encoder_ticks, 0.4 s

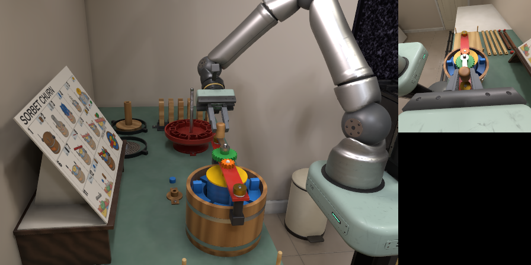R joints 64 30 31 112 31 79 41, 402 -108 258, -1 84 -54, 100 2 1, 25. Torso joints 534. Base. Camera 596 734 632, -14 -90 -41, -99 14 3
2779,2392,2406,3325,2397,2947,2510,25,534,0,0,2048

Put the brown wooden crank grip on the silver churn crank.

2779,2393,2405,3326,2397,2945,2509,39,534,0,0,2048
